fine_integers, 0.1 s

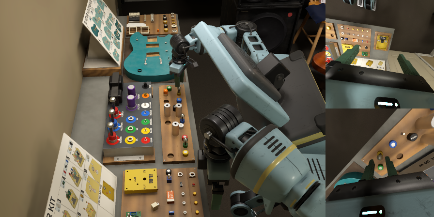R 406 -485 75, 0 0 -100, 42 91 0, 32. L 315 296 360, 0 0 -100, 0 100 0, 110. Base. Camera 404 811 1081, 5 -74 -67, -100 -5 -2
40616,-48481,7473,-6758,-30626,-25,3155,31529,29558,36039,-6,31414,-7,11000,0,0,0

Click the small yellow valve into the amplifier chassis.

40675,-48562,6773,-6758,-30617,-19,3155,31528,29556,36033,-5,31414,-3,11000,-7,-14,-1
